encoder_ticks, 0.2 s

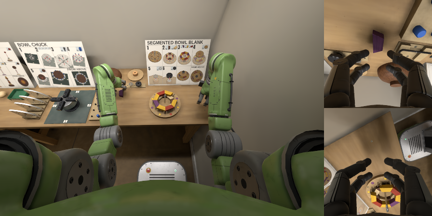R joints 5 -21 91 46 113 156 -51, 483 -235 135, 0 0 -100, -93 37 0, 27, tips 18 -22 147, 18 21 147, -18 21 147, -18 -21 146. L joints 11 8 33 73 146 109 53, 632 299 61, 41 6 -91, -15 99 0, 38, tips 18 27 146, 18 -27 147, -18 -27 147, -18 27 146. Torso joints 680. Base. Head 0 60. Camera 100 0 710, 49 0 -87, 0 -100 0
2109,1815,3078,2572,3332,3824,1471,27,18,-22,147,18,21,147,-18,21,147,-18,-21,146,2171,2144,2426,2875,3704,3293,2649,38,18,27,146,18,-27,147,-18,-27,147,-18,27,146,680,0,0,2048,2048,2733

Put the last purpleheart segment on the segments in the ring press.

2108,1816,3078,2571,3332,3824,1471,27,18,-21,147,18,21,147,-18,22,147,-18,-21,146,2172,2148,2406,2867,3723,3261,2658,38,18,27,146,18,-27,146,-18,-27,147,-18,27,146,680,0,0,2048,2048,2733
